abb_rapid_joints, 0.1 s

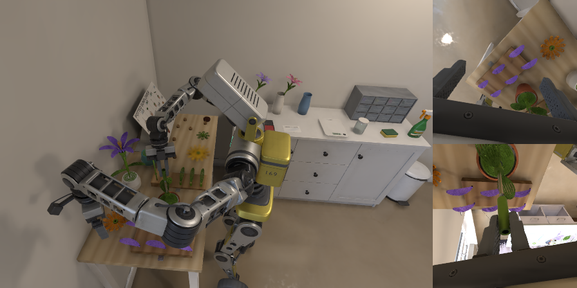R joints 114 -3 -100 80 -50 67 -42, 358 159 283, -18 33 -93, -88 -47 0, 15. L joints 142 61 -131 78 -69 100 -129, 440 440 350, 0 0 -100, 64 -76 0, 110. Torso joints 469. Base. Camera 25 753 1031, 15 -73 -66, -97 -23 4
T_ROB_R: MoveAbsJ [113.5,-2.9,-100.0,79.8,-50.0,67.5,-42.2], vmax, fine, tool0;
T_ROB_R: g_MoveTo 14.8;
T_ROB_L: MoveAbsJ [141.6,60.7,-131.1,78.4,-69.0,100.3,-129.0], vmax, fine, tool0;
T_ROB_L: g_MoveTo 110.0;
Set_torso [469.4];
Set_base [0.0,0.0,0.0];

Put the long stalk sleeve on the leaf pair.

T_ROB_R: MoveAbsJ [112.8,-2.8,-100.5,80.3,-50.7,66.5,-42.1], vmax, fine, tool0;
T_ROB_R: g_MoveTo 13.4;
Set_base [-0.1,0.0,0.0];
